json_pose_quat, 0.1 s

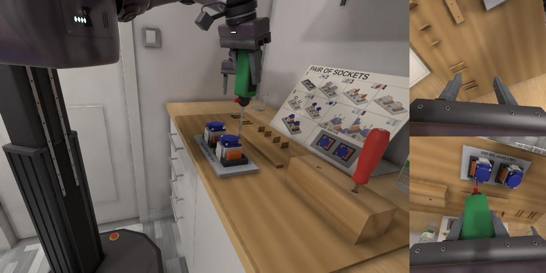R 512 40 254, 24 25 -94, -72 69 0, 42. L 464 355 151, 0 9 -100, -100 2 0, 60. Base. Camera 512 -476 317, -17 90 -41, 98 21 5
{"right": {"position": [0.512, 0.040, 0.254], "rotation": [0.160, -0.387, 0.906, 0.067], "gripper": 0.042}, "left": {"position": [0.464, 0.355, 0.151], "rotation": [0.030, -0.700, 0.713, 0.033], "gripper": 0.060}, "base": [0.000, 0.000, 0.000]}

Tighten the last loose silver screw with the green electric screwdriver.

{"right": {"position": [0.493, 0.046, 0.255], "rotation": [0.162, -0.332, 0.928, 0.059], "gripper": 0.032}}
